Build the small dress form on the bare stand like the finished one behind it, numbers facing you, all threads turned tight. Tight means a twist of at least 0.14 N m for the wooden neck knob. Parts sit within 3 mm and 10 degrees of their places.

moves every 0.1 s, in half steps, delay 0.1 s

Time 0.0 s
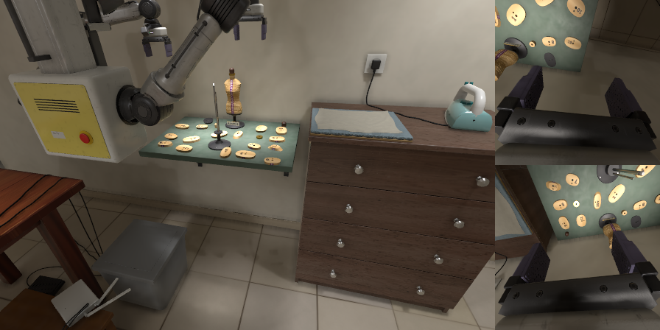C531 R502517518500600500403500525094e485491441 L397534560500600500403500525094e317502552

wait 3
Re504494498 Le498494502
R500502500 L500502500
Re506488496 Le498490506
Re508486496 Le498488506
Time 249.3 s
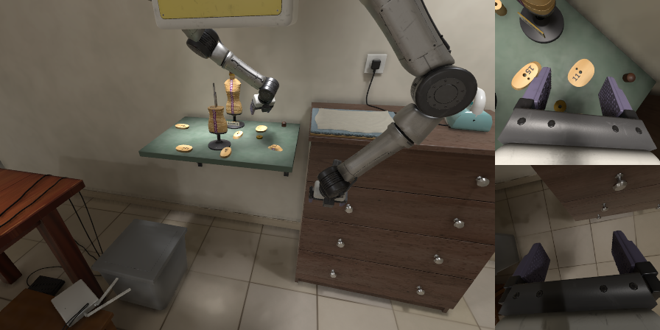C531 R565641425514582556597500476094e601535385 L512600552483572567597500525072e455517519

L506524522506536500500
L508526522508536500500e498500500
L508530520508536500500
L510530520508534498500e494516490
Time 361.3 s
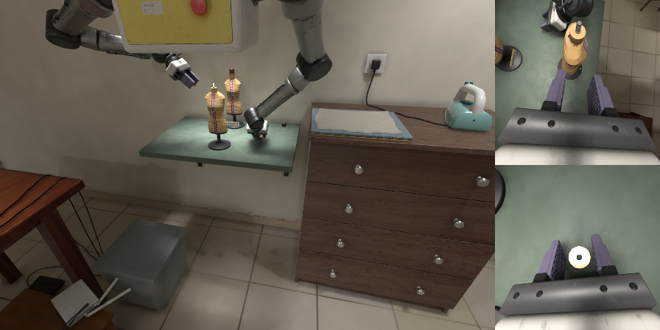C531 R512626538518571568597500475041e558535486 L441558520569570482474501403035e336503501

hold
R500500500500500500494
hold
R500500500500500500494
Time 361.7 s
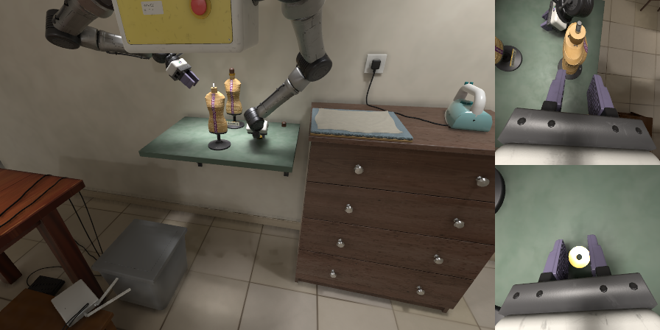C531 R512626538518571568597500475029e558535486 L441558520569570482474501403035e336503501

hold
hold
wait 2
R498476498
R496450492
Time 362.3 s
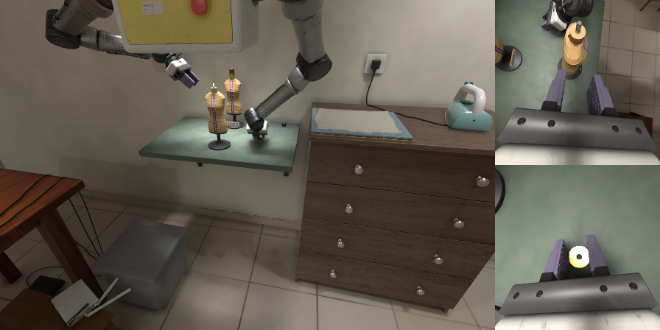C531 R512626538518571568597500475029e558535486 L441558520569570482474501403035e336503501

R490428488498500502500e532458518
R482414482496500502500
R474406480492498500500
R468404484492498502500
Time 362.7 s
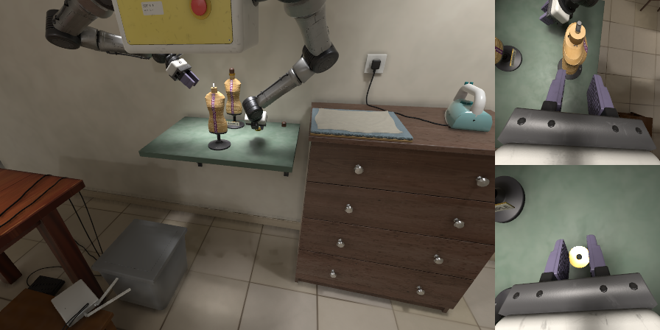C531 R509611535517572567597501475029e564527489 L441558520569570482474501403035e336503501

R462406496492500502500
R456408508490500502500e490450534
R450410518488502502500e478448540
R448412522488504502500
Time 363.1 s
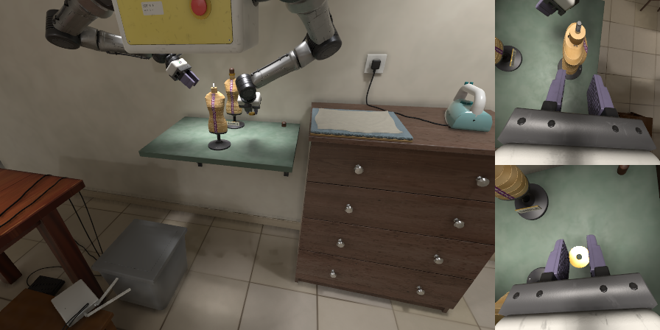C531 R502591534515577562597501476029e566516495 L441558520569570482474501403035e336503501

R448412514490504502500
R450410504492504502500
R456410484494504502500
R462414468500504500500
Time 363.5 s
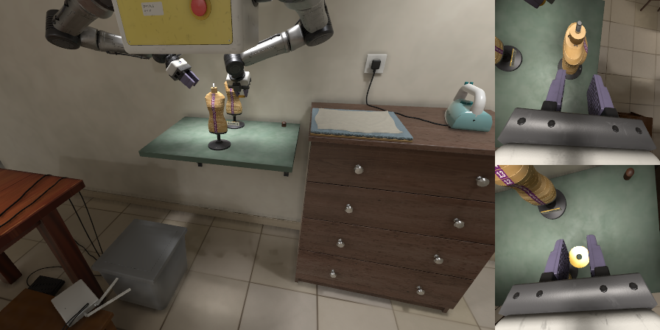C531 R490571537516582556596500473029e560506503 L441558520569570482474501403035e336504501

R460420454506502498500
R454426448512500496500
R440442448516498496500
R428458456518496496500e410478528
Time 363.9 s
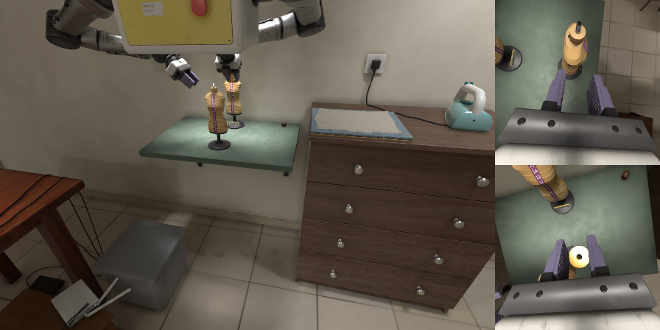C531 R481553528517579558596500472029e553500507 L441558520569570482474501403035e336504501

R428482470516496496500e404472525 L498500500
R438502482512498496500e412472520
R456514490506498498500e436478512
R472512496e460484506
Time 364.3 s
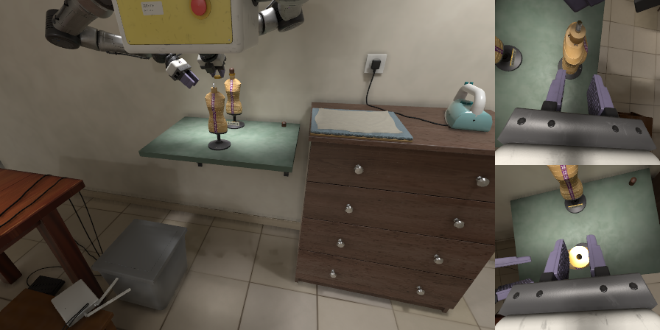C531 R466548521518571568596500474029e534496513 L441558520569570482474501403035e336503501

R488508500
hold
hold
hold
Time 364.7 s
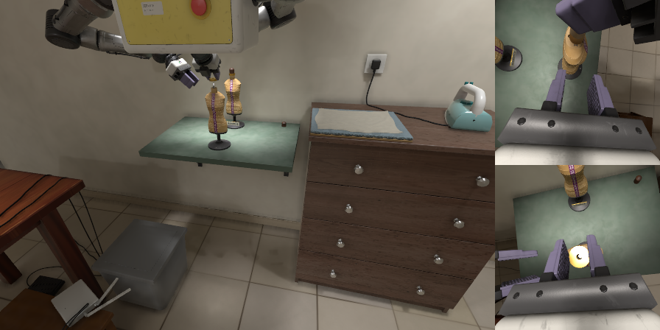C531 R463550520518571568597500474029e529494513 L441558520569570482474501403035e336503501

R500502500
R500506500
R500512500
R500514500
R500514500
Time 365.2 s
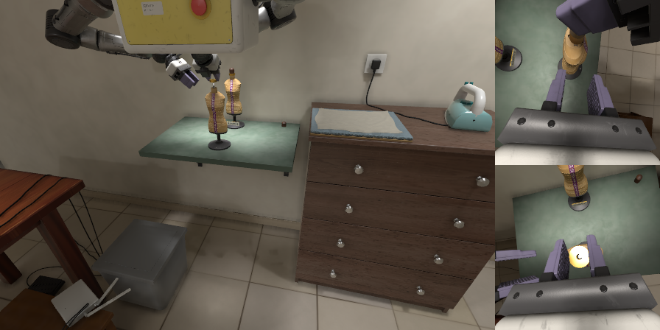C531 R463552520518571568597500475029e529495513 L441558520569570482474501403035e336503501

R498512500
R498508500
hold
hold
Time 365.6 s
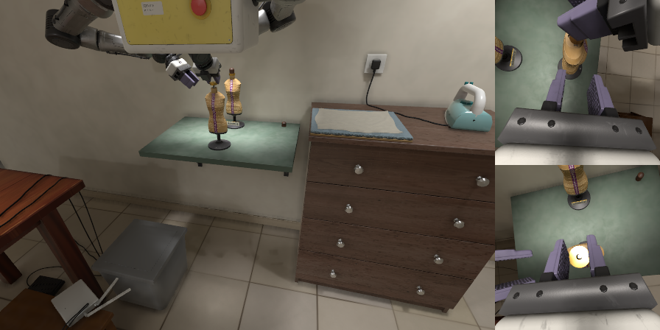C531 R463554520518571568597500474029e528496513 L441558520569570482474501403035e336503501

hold
R502502500
R502504500
R502508500
R500510500
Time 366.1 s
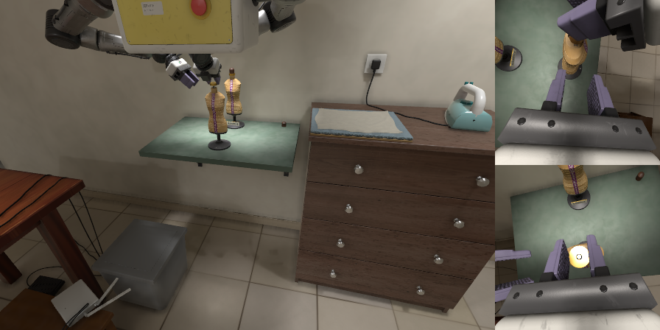C531 R463555520518571568597500475029e528496513 L441558520569570482474501403035e336503501

R500510500
R500508500
R500506500
hold
